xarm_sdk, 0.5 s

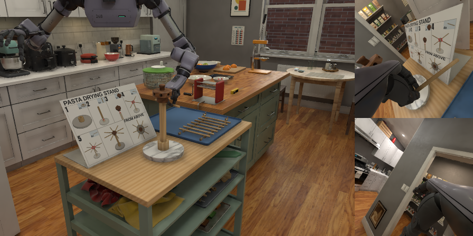R 470 -346 450, 62 9 -78, 79 -9 61, 96, tips 15 -12 123, 26 105 124, 5 106 125, -16 106 122, -40 102 103. L 396 329 196, 0 2 -100, -61 79 2, 4, tips 15 -38 124, 21 -58 125, 5 -57 125, -12 -42 56, -28 -40 51. Base. Camera 1696 351 592, -94 0 -34, 0 100 0
right.set_servo_cartesian([469.8, -345.6, 450.4, 141.9, -7.3, 89.4])
right.set_gripper_position(850)
right.move_thumb(15.0, -12.1, 123.1)
right.move_index(25.9, 105.4, 124.4)
right.move_middle(5.0, 106.3, 125.3)
right.move_ring(-16.1, 106.2, 121.7)
right.move_little(-39.7, 102.0, 103.2)
left.set_servo_cartesian([395.6, 329.2, 196.3, 178.9, 0.8, -142.1])
left.set_gripper_position(39)
left.move_thumb(14.7, -38.2, 124.0)
left.move_index(21.4, -58.0, 125.4)
left.move_middle(5.0, -57.4, 125.0)
left.move_ring(-11.7, -42.1, 56.4)
left.move_little(-27.6, -39.6, 51.4)
base.move(0.0, 0.0, 0.0)

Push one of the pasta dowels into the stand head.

right.set_servo_cartesian([469.8, -345.5, 450.4, 141.9, -7.3, 89.4])
right.move_thumb(15.0, -12.0, 123.1)
right.move_ring(-16.1, 106.2, 121.8)
left.set_servo_cartesian([417.5, 239.7, 287.6, 180.8, 1.5, -143.5])
left.set_gripper_position(0)
left.move_thumb(16.8, -54.9, 117.5)
left.move_index(20.4, -49.1, 122.3)
left.move_middle(5.0, -49.7, 121.4)
left.move_ring(-11.5, -41.4, 56.9)
left.move_little(-27.4, -39.7, 51.4)
